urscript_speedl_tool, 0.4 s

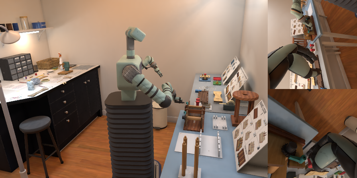R 380 722 1669, 91 34 -22, -16 81 56, 0, tips 18 37 68, 15 40 104, 5 37 62. L 238 596 2097, 52 85 12, -26 3 96, 23, tips 13 -22 105, 20 -57 106, 6 -57 105. Base. Camera 818, -2 33 94, 100 6 0

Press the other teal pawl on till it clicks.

speedl(in_tool([-0.001, -0.004, 0.012, 0.01, -0.01, 0.01]), a=5) # right
rq_move(255) # right
set_thumb([0.000, 0.000, 0.000]) # right
set_index([0.000, 0.000, 0.000]) # right
set_middle([0.000, 0.000, 0.000]) # right
speedl(in_tool([0.000, -0.001, 0.000, 0.00, 0.00, 0.00]), a=5) # left
rq_move(183) # left
set_thumb([0.000, 0.000, 0.000]) # left
set_index([0.000, 0.000, 0.000]) # left
set_middle([0.000, 0.000, 0.000]) # left
set_base([0.000, 0.000, 0.000])
